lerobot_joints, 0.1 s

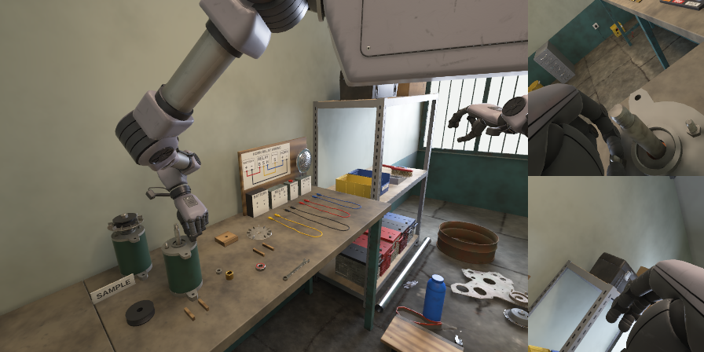R joints -4 11 124 39 -35 -23, 544 -221 428, 71 28 -65, 60 24 76, 36, tips 15 22 124, 23 73 126, 5 73 125, -11 40 66, -27 38 59. L joints -9 51 71 81 -96 -137, 217 557 153, 0 0 -100, 47 88 0, 0, tips 15 -36 109, 22 -55 110, 5 -44 68, -12 -41 61, -27 -38 55. Torso joints 713. Base. Camera -386 118 556, 91 29 -29, 29 -96 -6
{"right_j1.pos": -4.3, "right_j2.pos": 11.3, "right_j3.pos": 123.7, "right_j4.pos": 39.3, "right_j5.pos": -35.2, "right_j6.pos": -23.1, "right_grip.pos": 38, "right_thumb_x.pos": 14.7, "right_thumb_y.pos": 21.5, "right_thumb_z.pos": 124.3, "right_index_x.pos": 22.8, "right_index_y.pos": 72.7, "right_index_z.pos": 125.7, "right_middle_x.pos": 5.0, "right_middle_y.pos": 72.5, "right_middle_z.pos": 125.2, "right_ring_x.pos": -11.3, "right_ring_y.pos": 40.2, "right_ring_z.pos": 66.2, "right_little_x.pos": -27.0, "right_little_y.pos": 37.6, "right_little_z.pos": 59.3, "left_j1.pos": -9.1, "left_j2.pos": 51.1, "left_j3.pos": 71.5, "left_j4.pos": 80.9, "left_j5.pos": -96.3, "left_j6.pos": -136.9, "left_grip.pos": 0, "left_thumb_x.pos": 15.1, "left_thumb_y.pos": -36.0, "left_thumb_z.pos": 108.6, "left_index_x.pos": 21.5, "left_index_y.pos": -54.8, "left_index_z.pos": 110.0, "left_middle_x.pos": 5.0, "left_middle_y.pos": -43.9, "left_middle_z.pos": 68.4, "left_ring_x.pos": -11.5, "left_ring_y.pos": -41.4, "left_ring_z.pos": 60.8, "left_little_x.pos": -27.2, "left_little_y.pos": -38.1, "left_little_z.pos": 55.4, "t1.pos": 713.1, "forward.pos": 0.0, "left.pos": 0.0, "turn_left.pos": 0.0}

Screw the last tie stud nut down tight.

{"right_j1.pos": -4.3, "right_j2.pos": 11.4, "right_j3.pos": 123.7, "right_j4.pos": 39.4, "right_j5.pos": -35.1, "right_j6.pos": -23.1, "right_grip.pos": 38, "right_thumb_x.pos": 14.8, "right_thumb_y.pos": 21.3, "right_thumb_z.pos": 124.3, "right_index_x.pos": 22.9, "right_index_y.pos": 72.8, "right_index_z.pos": 125.7, "right_middle_x.pos": 5.0, "right_middle_y.pos": 72.5, "right_middle_z.pos": 125.1, "right_ring_x.pos": -11.5, "right_ring_y.pos": 40.2, "right_ring_z.pos": 65.5, "right_little_x.pos": -27.1, "right_little_y.pos": 37.7, "right_little_z.pos": 59.1, "left_j1.pos": -6.8, "left_j2.pos": 47.5, "left_j3.pos": 73.2, "left_j4.pos": 69.9, "left_j5.pos": -103.4, "left_j6.pos": -148.0, "left_grip.pos": 0, "left_thumb_x.pos": 17.1, "left_thumb_y.pos": -47.0, "left_thumb_z.pos": 102.5, "left_index_x.pos": 20.5, "left_index_y.pos": -43.8, "left_index_z.pos": 102.1, "left_middle_x.pos": 5.0, "left_middle_y.pos": -43.8, "left_middle_z.pos": 68.4, "left_ring_x.pos": -11.5, "left_ring_y.pos": -41.3, "left_ring_z.pos": 60.0, "left_little_x.pos": -27.2, "left_little_y.pos": -39.1, "left_little_z.pos": 54.4, "t1.pos": 713.2, "forward.pos": 0.0, "left.pos": 0.1, "turn_left.pos": 0.0}
